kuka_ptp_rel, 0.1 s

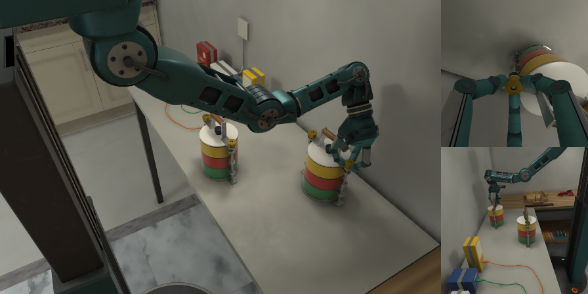R joints 1 46 54 -40 -100 -93, 608 -74 177, 0 0 -100, 9 100 0, 22, tips 0 -21 152, 16 9 151, -16 9 151. Torso joints 836. Base. Camera 7 -565 860, 30 69 -66, 90 -43 -4

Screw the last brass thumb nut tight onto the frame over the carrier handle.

PTP_REL {A1 0.42, A2 4.02, A3 -8.67, A4 2.42, A5 -1.47, A6 9.61}
GRIP(8.6)
SET_thumb({thumb_x 0.0, thumb_y -3.4, thumb_z 1.1})
SET_index({index_x 3.3, index_y 1.2, index_z 2.0})
SET_middle({middle_x -4.0, middle_y 3.0, middle_z 2.0})
